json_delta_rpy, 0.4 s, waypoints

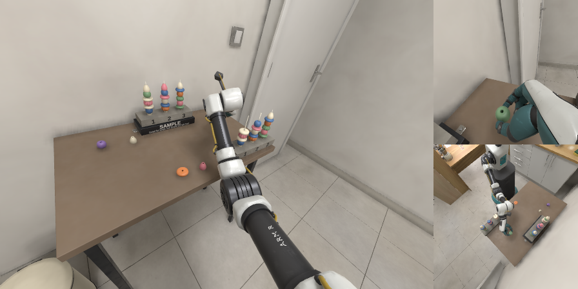R 784 -457 104, 67 18 -72, 26 -97 0, 13, tips 15 27 125, 15 68 125, 6 43 66, -10 40 58, -21 40 53. Base. Head -32 24. Camera 207 -53 430, 64 -49 -60, -51 -85 14

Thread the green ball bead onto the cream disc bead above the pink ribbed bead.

{"arm": {"position": {"x": -74.8, "y": -12.2, "z": 68.9}, "rotation": {"roll": 1.0, "pitch": -2.4, "yaw": 2.7}, "grip": 0.00, "thumb": {"thumb_x": 1.1, "thumb_y": 12.0, "thumb_z": -2.9}, "index": {"index_x": 1.8, "index_y": -11.2, "index_z": -2.0}, "middle": {"middle_x": 0.0, "middle_y": 1.0, "middle_z": -2.7}, "ring": {"ring_x": -0.1, "ring_y": 0.3, "ring_z": -0.7}, "little": {"little_x": 0.0, "little_y": 0.5, "little_z": -1.2}}, "base": {"forward": 0.1, "left": 0.0, "turn_left": 0.0}, "head": {"pan": -0.1, "tilt": 0.1}}
